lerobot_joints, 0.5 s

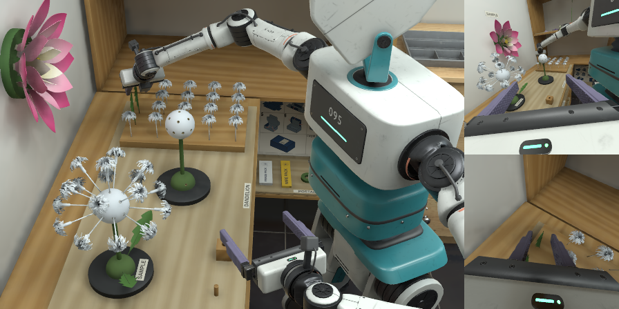R joints 47 83 -70 66 47 -63 -86, 348 -833 884, -3 -69 -72, -100 4 0, 49. L joints 51 72 -66 119 156 -45 90, 360 79 1064, -1 -98 -17, -100 1 0, 128. Torso joints 391. Base. Camera 781 881 1924, -33 -73 -60, -91 41 1
{"right_j1.pos": 47.5, "right_j2.pos": 82.8, "right_j3.pos": -69.6, "right_j4.pos": 65.9, "right_j5.pos": 46.6, "right_j6.pos": -63.2, "right_j7.pos": -85.6, "right_grip.pos": 39, "left_j1.pos": 50.6, "left_j2.pos": 72.4, "left_j3.pos": -66.4, "left_j4.pos": 119.1, "left_j5.pos": 156.0, "left_j6.pos": -45.0, "left_j7.pos": 90.3, "left_grip.pos": 100, "t1.pos": 391.1, "forward.pos": 0.0, "left.pos": 0.0, "turn_left.pos": 0.0}

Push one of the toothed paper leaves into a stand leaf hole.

{"right_j1.pos": 47.7, "right_j2.pos": 82.4, "right_j3.pos": -69.5, "right_j4.pos": 65.5, "right_j5.pos": 46.5, "right_j6.pos": -63.4, "right_j7.pos": -85.8, "right_grip.pos": 7, "left_j1.pos": 50.6, "left_j2.pos": 72.4, "left_j3.pos": -66.4, "left_j4.pos": 119.1, "left_j5.pos": 156.0, "left_j6.pos": -45.1, "left_j7.pos": 90.3, "left_grip.pos": 100, "t1.pos": 391.1, "forward.pos": -0.1, "left.pos": 0.0, "turn_left.pos": 0.0}
